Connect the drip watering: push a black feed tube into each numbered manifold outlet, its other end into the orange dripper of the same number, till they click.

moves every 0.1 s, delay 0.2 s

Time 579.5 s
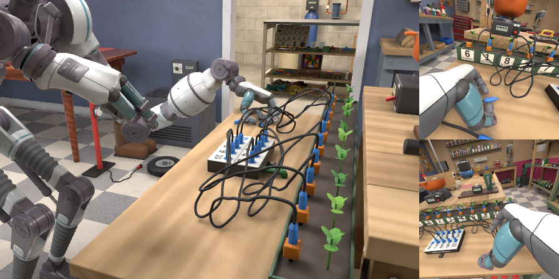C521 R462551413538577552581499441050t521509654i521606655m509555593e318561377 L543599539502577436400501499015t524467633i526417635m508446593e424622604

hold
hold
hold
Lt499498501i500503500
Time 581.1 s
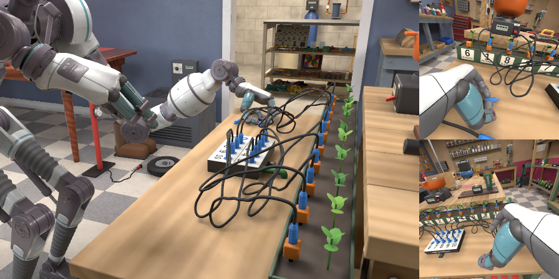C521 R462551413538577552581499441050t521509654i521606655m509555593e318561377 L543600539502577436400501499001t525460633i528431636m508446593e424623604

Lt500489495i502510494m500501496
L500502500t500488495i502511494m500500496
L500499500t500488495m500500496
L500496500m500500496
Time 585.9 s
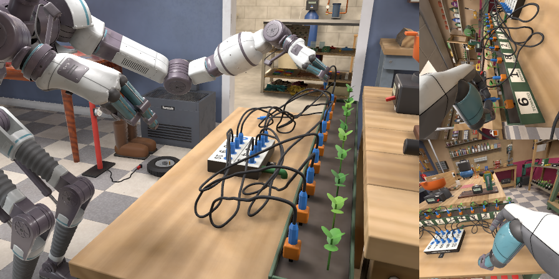C521 R462551413538577552581499441050t521509654i521606655m509555593e318561377 L600563549579559484509514599000t525458633i527432636m509444578e466576624

L505502499500500499500t501489495i502511493
Li502510494
L499500501t501494497i502507496
hold
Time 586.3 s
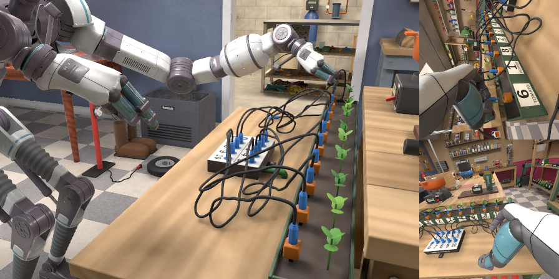C521 R462551413538577552581499441050t521509654i521606655m509555593e318561377 L606566548580558484510513599000t524458633i527432636m509444578e469574619

Li501507496
hold
hold
hold
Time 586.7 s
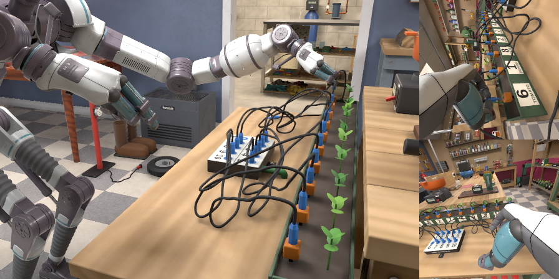C521 R462551413538577552581499441050t521509654i521606655m509555593e318561377 L606566549580557484510513599000t525458633i528432636m509444578e469574620

hold
L499504498502502496500
L498507497504503492500
L499506498503503494500
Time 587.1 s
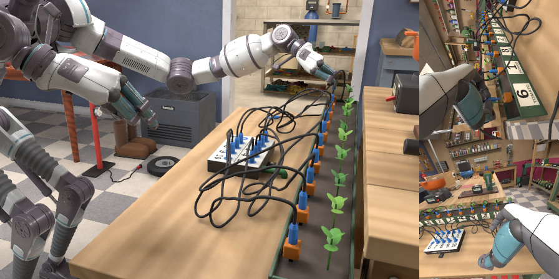C521 R462551413538577552581499441050t521509654i521606655m509555593e318561377 L606566549581557484510512599000t525458633i527432636m509444578e469574620

Lt500492497
hold
hold
hold
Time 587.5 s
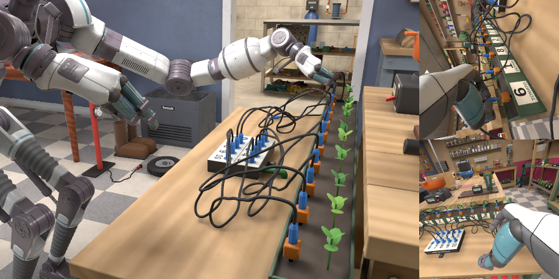C521 R462551413538577552581499441050t521509654i521606655m509555593e318561377 L605568548584552483514508599000t525458633i527432636m509444578e468576620

L499501499501500501500
L499503499502500501500
L499503499
L500504499
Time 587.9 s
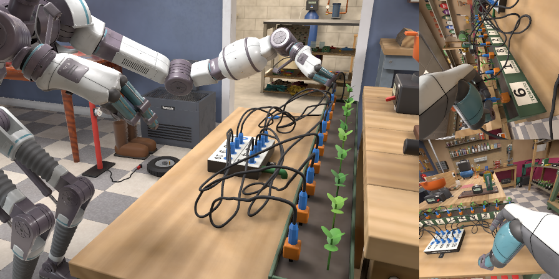C521 R462551413538577552581499441050t521509654i521606655m509555593e318561377 L605568548583553484514508599000t524458633i527432636m509444578e468576620

L500504500500500501500
L500504500
hold
Lt501492497i502508496
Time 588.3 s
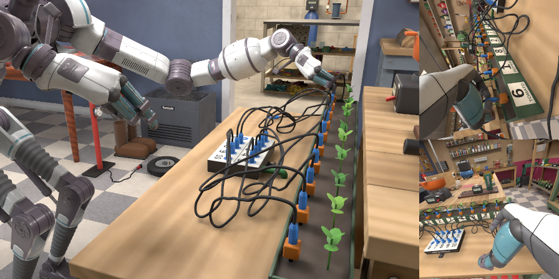C521 R462551413538577552581499441050t521509654i521606655m509555593e318561377 L605569547583553484514507599000t524458633i527432636m509444578e468576620

Lt501490496i502509495
Lt502489495i502511494
Lt502488494i502512493
Lt502483492i503516490
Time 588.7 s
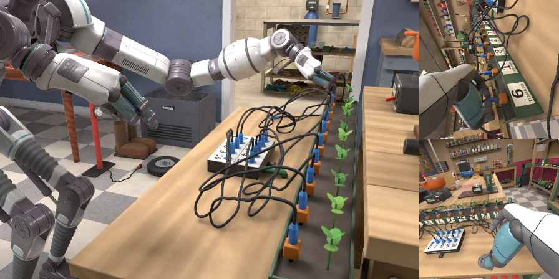C521 R462551413538577552581499441050t521509654i521606655m509555593e318561377 L605570547583554484514507599000t524458633i528432636m509444578e468576620

L500502500t503478489i504521487
L500503500i504521486
L501504501499500500500t503478488
L501505501498500501500t504477488i505522485
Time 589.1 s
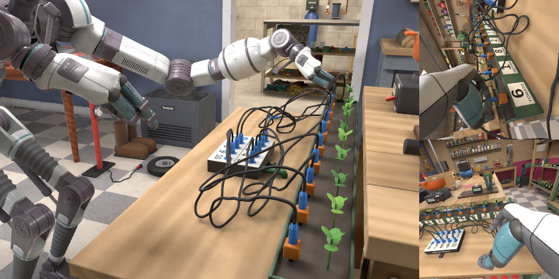C521 R462551413538577552581499441050t521509654i521606655m509555593e318561377 L605569547583554484514507599000t524457634i528432637m509444578e468576620

L501507501497500502500
L501508501496500503500
hold
hold
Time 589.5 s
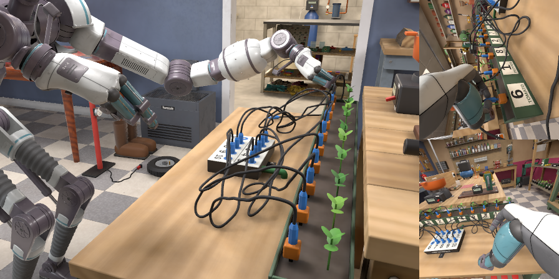C521 R462551413538576552581499441050t521509654i521606655m509555593e318561377 L605570548582554482514511598000t523457634i527432637m509444578e468577620

hold
L501508500498500502500
L501510500496500503500t505471482i506528479
L501512500495501504500t506470481i507529477
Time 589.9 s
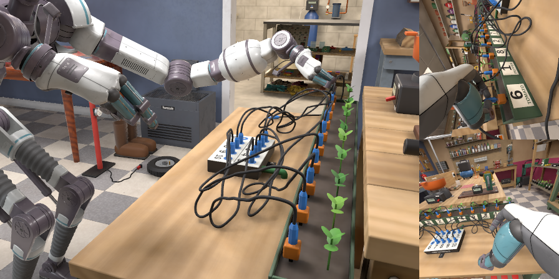C521 R462551413538577552581499441050t521509654i521606655m509555593e318561377 L605570548581555481514513598000t523457634i527432637m509444578e468577619

L501514500495501504500i507530477
L502515500495500504500
L501517499495500504500
L501518499495500504500
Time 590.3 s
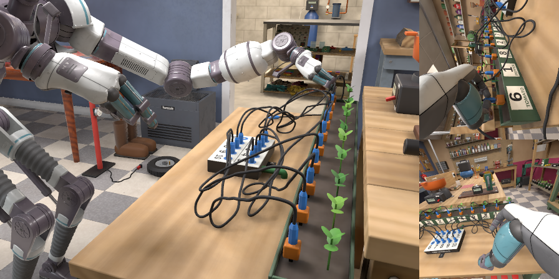C521 R462551413538576552581499441050t521509654i521606655m509555593e318561377 L605572548579557476514521597000t521456633i527432637m509444578e468578618

L502518499495500504500
hold
Lt510470482i508531475
hold
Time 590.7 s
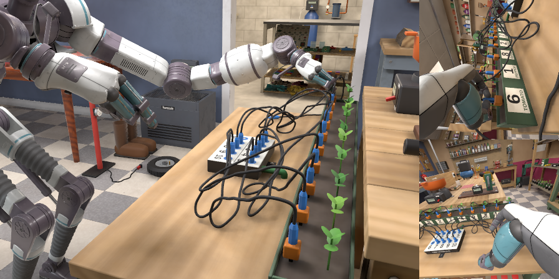C521 R462551413539576552581499441050t521509654i521606655m509555593e318561377 L605573548576558472513528595000t519456633i527431638m509444578e467579617

hold
L501508500t509474484i507528478m500501501
L501501502t507488493i503513489m500501506
L500500502t506505501i500493496m500499509
L500499502t505511501i499485498m500501511
L498496502t503514502i498485499m500501508
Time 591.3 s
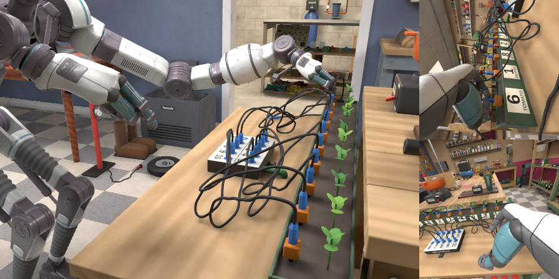C521 R462551413538577552581499441050t521509654i521606655m509555593e318562377 L605573548576559473513528595000t519456633i527431638m509445581e467578617

L496494502t500509500i498488500m500501505
L492493503t500502500i499493500
L489491504
L481487506
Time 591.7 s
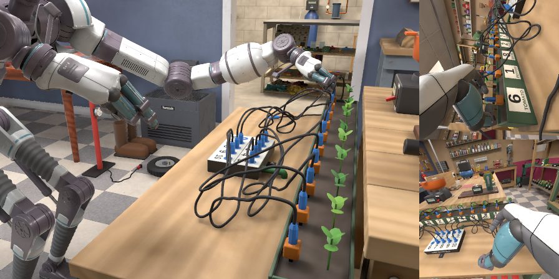C521 R462551413538577552581499441050t521509654i521606655m509555593e318561377 L604572549576559472513528595017t524468634i525415635m509446592e467578619

L474484507500500502500i500501500
L473490507500499508500i500504500
L476498506499499514500
L481505504499498518500i500503500
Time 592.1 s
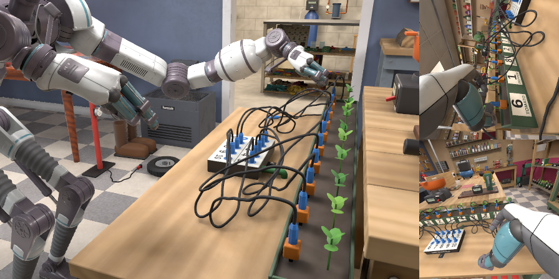C521 R462551413538576552581499441050t521509654i521606655m509555593e318561377 L596567552575560473512528595018t524467634i525412635m509446593e463580625

L485507503500498520500
L488507502500498520500i500501500
L489507502499498520500
L490507502499498520500
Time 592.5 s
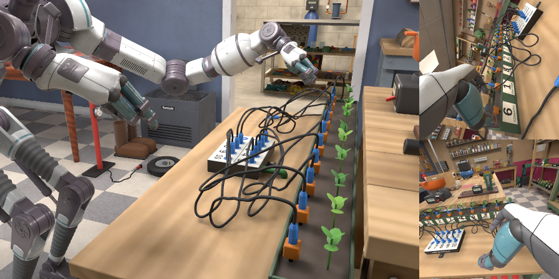C521 R462551413538577552581499441050t521509654i521606655m509555593e318561377 L587568554560576474502531595016t524467634i525416635m509446593e463578630

L490508502500498519500
L491508502500497519500
L491508502500497519500
L492507501500498519500
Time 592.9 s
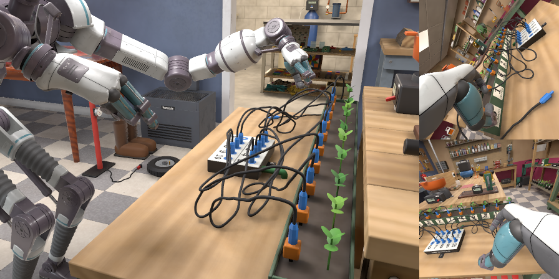C521 R462551413538577552581499441050t521509654i521606655m509555593e318561377 L581572555537590475490530595016t524467634i525416635m509446593e466573629

L492508501500498520500
L491507501499497520500
L491508501500497519500
L491508502500498519500
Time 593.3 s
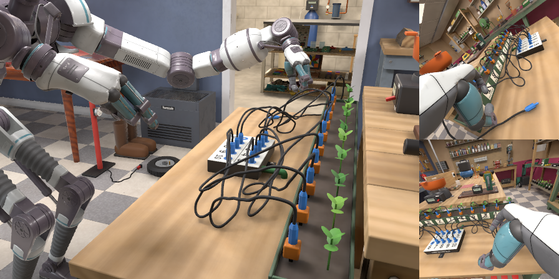C521 R462551413538577552581499441050t521509654i521606655m509555593e318561377 L576575555510596476478526594016t524467634i525416635m509446593e470569626

L492509502500498519500
L492510502500497519500
L491511501500497519500
L491511501500497519500
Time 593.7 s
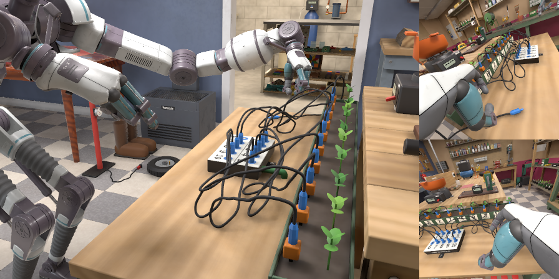C521 R462551413538577552581499441050t521509654i521606655m509555593e318561377 L571579556484596475468519593016t524467634i525416635m509446593e473566622

L491512502500498519500
L491515502499498519500
L491518501499498518500
L493521501500498513500
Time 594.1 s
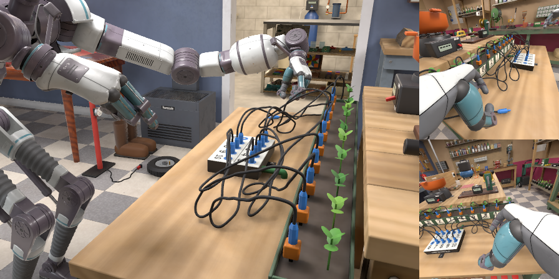C521 R462551413538577552581499441050t521509654i521606655m509555593e318561377 L566584557458587474461509592016t524467634i525416635m509446593e475564617

L495522501501499507500
L496514501501500503500
L498505500500500501500
L500500500
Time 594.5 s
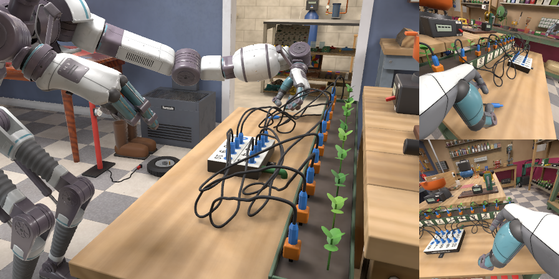C521 R462551413538577552581499441050t521509654i521606655m509555593e318561377 L562592557443577472457501590016t524467634i525416635m509446593e476565614

hold
L499501499
L493505495500502500500
L488510492500503499500
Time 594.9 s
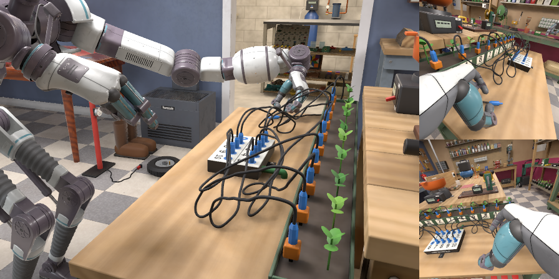C521 R462551413538577552581499441050t521509654i521606655m509555593e318561377 L562593557442576472457501590016t524467634i525416635m509446593e475565614

L490512493500503499500
L495512497
L499511499
L500510500
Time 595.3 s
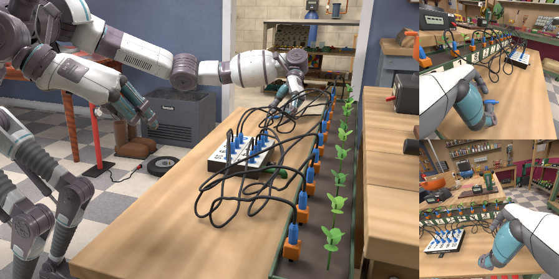C521 R462551413538577552581499441050t521509654i521606655m509555593e318562377 L558597555442577474461501592016t524467634i525416635m509446593e473569614

L500505500
hold
hold
Lt499500500i500501500
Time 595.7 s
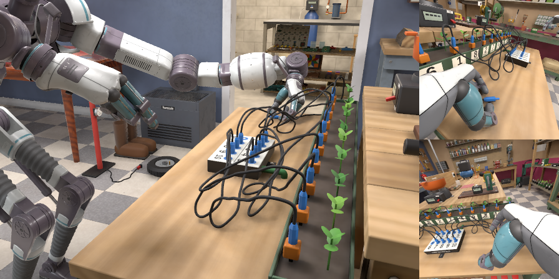C521 R462551413538577552581499441050t521509654i521606655m509555593e318561377 L558600555442577474461501592015t525467633i525416635m509446593e473570614

Lt499496500i500505500
hold
Li501505500
Li501505500
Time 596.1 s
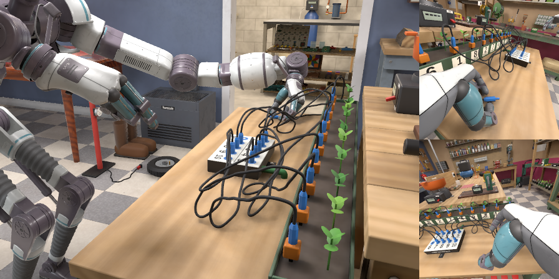C521 R462551413538577552581499441050t521509654i521606655m509555593e318561377 L558600555442577474461501592013t525465633i526419635m509446593e473570614

Lt499498500i501505500
Lt499498500i501505500
Lt499497500i500505500
Lt499496500i500505500
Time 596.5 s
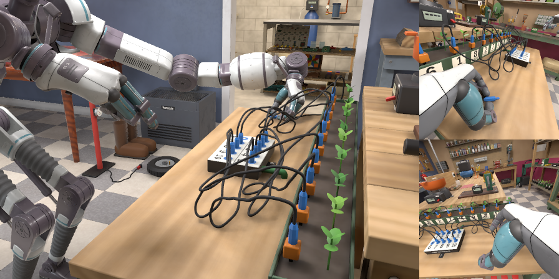C521 R462551413538577552581499441050t521509654i521606655m509555593e318561377 L558600555442577474461501592007t525463633i527425635m509446593e473570614

Li500505500
Lt499496500i500499500
Lt499498499i501502499
Lt499494498i501506497m500500497
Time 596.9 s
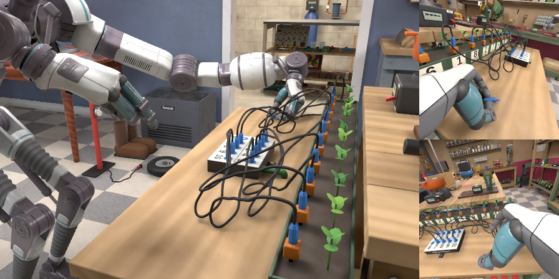C521 R462551413538577552581499441050t521509654i521606655m509555593e318561377 L558600555442577474461501592002t526460633i527430636m509446593e473570614

Lt500491496i502511495m500501496
Lt500489496i502511495m500500496
L500499500m500500496
L500497500m500500496
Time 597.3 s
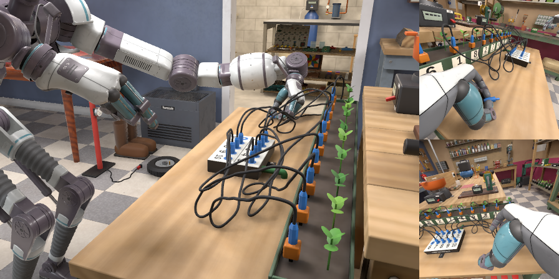C521 R462551413538577552581499441050t521509654i521606655m509555593e318561377 L558600555442577474461501592000t526459633i528432635m509446589e473570614

L500494500t500490496i501509496m500500496
L500491500t499494497i500506497m500500496
L500489500t499495498i500505498m500500496e502494504
L500489500m500500496
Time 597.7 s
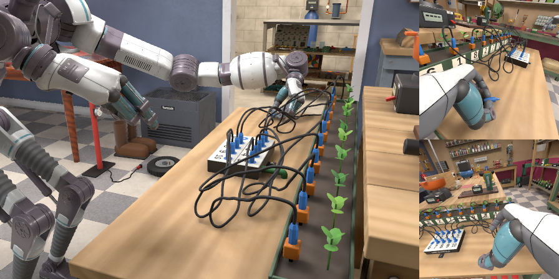C521 R462551413538577552581499441050t521509654i521606655m509555593e318561377 L558598555442577474461501592000t525458633i528432635m509446584e473570614

L500489500m500499497
L500490500
L500493500
hold
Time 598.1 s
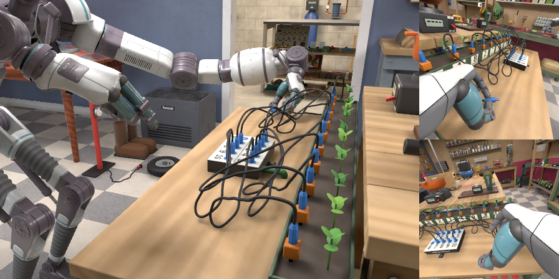C521 R462551413538577552581499441050t521509654i521606655m509555593e318561377 L558593555442577474461501592000t524459634i527432636m509445580e474568615

hold
hold
L491491493t501494497i501506497m500499499
L482480486t501493497
L476475482i501507496
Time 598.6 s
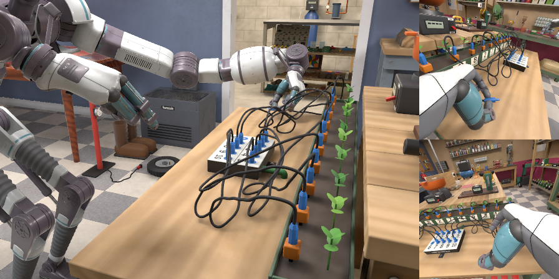C521 R462551413538577552581499441050t521509654i521606655m509555593e318561377 L558592555442577474461501592000t524459634i527432636m509445579e474568615

L474473481t501491496i502508496
L472477477t501490495i502509495
L472480475499501500500t501488494i502510494
L474484474498503495500t501487493i502511493
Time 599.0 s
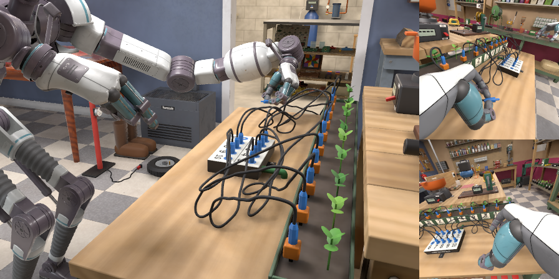C521 R462551413538576552581499441050t521509654i521606655m509555593e318561377 L548582548442578474460501592000t525459634i528432635m509444578e470573619

L477486475496505489500t501486493i502513492
L479489477495506486500
L482492480495507484500t501488494i499511493
L485493482496507484500i495510494
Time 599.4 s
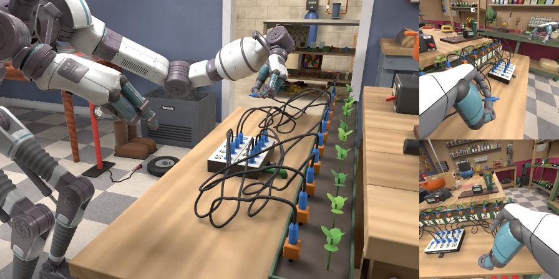C521 R462551413538577552581499441050t521509654i521606655m509555593e318561377 L538575537448582475464506593000t525458633i531432636m509444578e466578621

L486494483496507484500t504493497i496507496
L486495484495507483500t504494497i500506496
L486496485495507483500t503492496i501507495
L486496485495507484500t501490495i501509495
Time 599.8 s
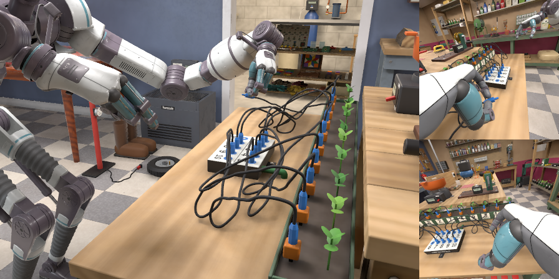C521 R462551413538577552581499441050t521509654i521606655m509555593e318561377 L531572529467591474477519595000t523459634i528432636m509444578e463582621

L487496484495507484500t501488494i501510494
L487498485496507483500t501487494i502511494
L487498486496507483500t502486493i503512493
L488498486495508483500t501489495i502509495
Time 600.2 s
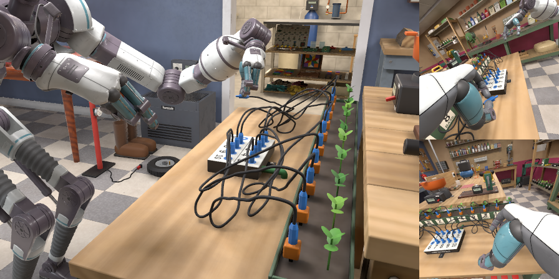C521 R462551413538577552581499441050t521509654i521606655m509555593e318561377 L526571522488594470493530595001t525459634i527432636m509444578e460587622

L488499485495507483500t501493497i500506497
L488500485496507484500i499506496
L489500486496507485500
L494500492497504490500
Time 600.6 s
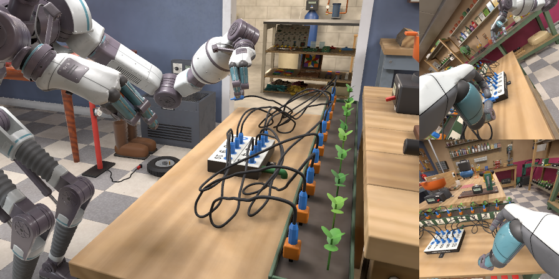C521 R462551413538577552581499441050t521509654i521606655m509555593e318561377 L522570516509593464512535593000t525459634i528432636m509444578e456591622

hold
hold
hold
hold
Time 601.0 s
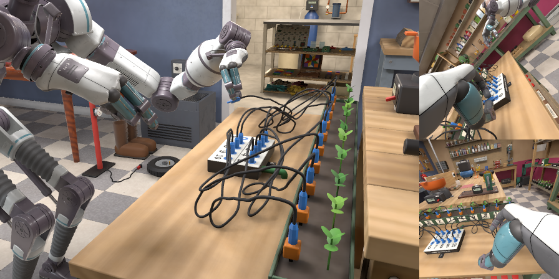C521 R462551413538577552581499441050t521509654i521606655m509555593e318561377 L520570512520589460523536591001t525459634i528432636m509444578e454594621

L499504500501499501500
L498508500502498502500
L498509501502496503500
L499508501502495503500
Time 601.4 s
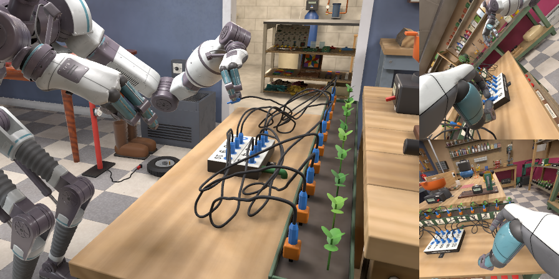C521 R462551413538577552581499441050t521509654i521606655m509555593e318561377 L519571512520590460521535591001t525459634i528432636m509444578e454594621

L498509501504493504500
L498512501505490506500
L498513501506488508500
L498514501507487509500
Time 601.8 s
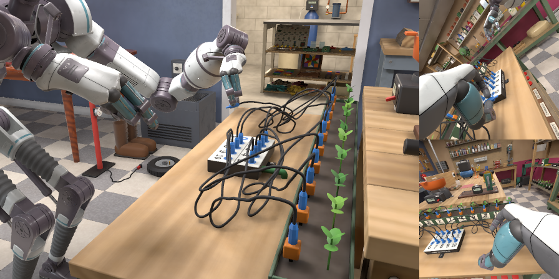C521 R462551413538577552581499441050t521509654i521606655m509555593e318561377 L519575513518593466511532594001t525459634i528432636m509444578e453595623

L498514501508486510500
L497514501508485510500
L498514501508485509500t501492496
L498514501507486509500
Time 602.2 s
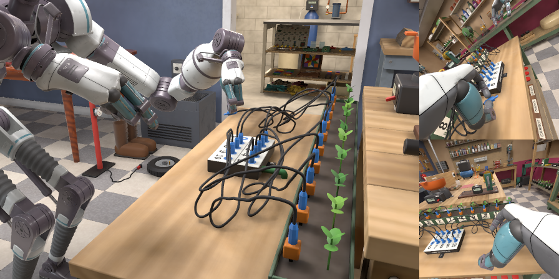C521 R462551413538577552581499441050t521509654i521606655m509555593e318561377 L517582514510597479488522597001t525459634i528432636m509444578e452595624

L498515501507486509500
L498516501507486509500
L498517501506489508500
L499515501504493505500
